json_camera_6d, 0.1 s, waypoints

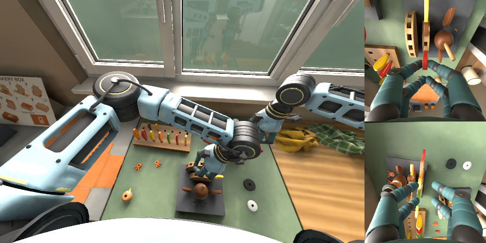R 290 58 484, 0 63 78, -10 77 -62, 24, tips 19 -20 131, 19 20 131, -19 20 131, -19 -20 131. L 68 168 449, -34 57 75, -8 78 -62, 3, tips 19 9 131, 19 -10 131, -19 -3 131, -19 7 131. Base. Camera 634, 0 -63 -78
{"right": {"position": [0.290, 0.058, 0.484], "rotation": [0.995, 0.072, -0.063, -0.095, 0.775, -0.625], "gripper": 0.024, "thumb": [0.019, -0.020, 0.131], "index": [0.019, 0.020, 0.131], "middle": [-0.019, 0.020, 0.131], "ring": [-0.019, -0.020, 0.131]}, "left": {"position": [0.068, 0.168, 0.449], "rotation": [0.936, 0.274, 0.220, -0.081, 0.777, -0.625], "gripper": 0.003, "thumb": [0.019, 0.009, 0.131], "index": [0.019, -0.010, 0.131], "middle": [-0.019, -0.003, 0.131], "ring": [-0.019, 0.007, 0.131]}, "base": [0.000, 0.000, 0.000]}

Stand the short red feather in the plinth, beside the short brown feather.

{"right": {"position": [0.291, 0.058, 0.483], "rotation": [0.996, 0.071, -0.060, -0.093, 0.778, -0.622], "gripper": 0.024, "thumb": [0.019, -0.020, 0.131], "index": [0.019, 0.021, 0.131], "middle": [-0.019, 0.020, 0.131], "ring": [-0.019, -0.020, 0.131]}, "left": {"position": [0.068, 0.176, 0.458], "rotation": [0.938, 0.276, 0.211, -0.087, 0.775, -0.626], "gripper": 0.000, "thumb": [0.019, -0.006, 0.123], "index": [0.019, 0.014, 0.119], "middle": [-0.019, 0.018, 0.118], "ring": [-0.019, -0.013, 0.119]}, "base": [0.001, 0.000, -0.001]}
